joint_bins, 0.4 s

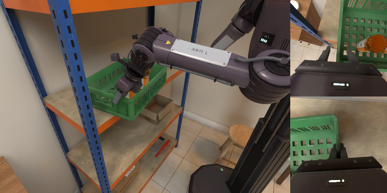R joints 23 18 21 88 -54 -87 -114, 592 -451 554, 39 -28 -88, -57 -82 0, 10. L joints 73 6 -63 53 -64 -30 -98, 690 -44 585, 41 -29 -86, -57 -82 0, 55. Torso joints 936. Camera 667 507 941, -12 -83 -55, -99 14 0

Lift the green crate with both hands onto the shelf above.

141 148 112 100 144 141 134 0 133 136 135 147 111 124 144 127 128
